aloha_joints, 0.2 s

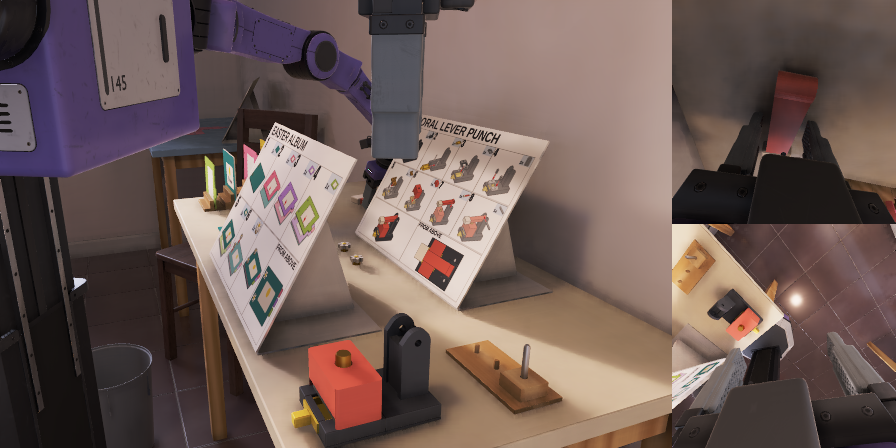R joints 152 49 36 113 -29 -92 69, 450 -250 1134, 0 0 -100, 0 -100 0, 94. L joints 79 54 7 32 -13 -57 -70, 341 774 797, -26 31 -91, -77 -64 0, 47. Torso joints 819. Base. Camera 470 -656 1190, -15 94 -30, 99 16 -1
[1.383, 0.938, 0.118, 0.561, -0.235, -0.997, -1.226, 0.50, 2.650, 0.847, 0.622, 1.976, -0.512, -1.598, 1.205, 1.00, 0.819, 0.000, 0.000, 0.000]

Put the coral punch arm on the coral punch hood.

[1.378, 0.938, 0.122, 0.554, -0.231, -1.004, -1.223, 0.10, 2.650, 0.847, 0.622, 1.976, -0.511, -1.599, 1.205, 1.00, 0.819, 0.000, 0.000, 0.000]
